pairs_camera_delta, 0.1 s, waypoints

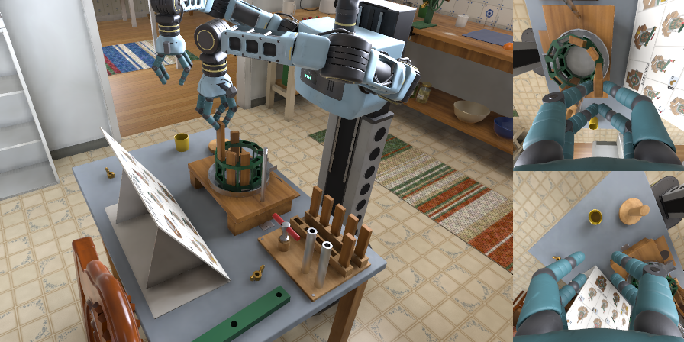R -256 -288 1132, -4 81 58, 100 6 -1, 36, tips 19 -26 131, 19 26 131, -19 26 131, -19 -26 131. L -105 -133 969, -3 80 60, -83 32 -46, 6, tips 19 11 130, 19 -11 131, -19 -5 128, -19 6 128. Base. Camera 734, 4 -81 -59

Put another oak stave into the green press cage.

R: position x=+1 y=+0 z=+0 grip=+2 index index_x=+0 index_y=+1 index_z=+0 middle middle_x=+0 middle_y=+0 middle_z=+0 ring ring_x=+0 ring_y=-1 ring_z=+0 | L: position x=-2 y=+41 z=+29 grip=-6 thumb thumb_x=+0 thumb_y=-13 thumb_z=-6 index index_x=+0 index_y=+23 index_z=-12 middle middle_x=+0 middle_y=+17 middle_z=-9 ring ring_x=+0 ring_y=-15 ring_z=-8 | base forward=+0 left=+0 turn_left=+0.0
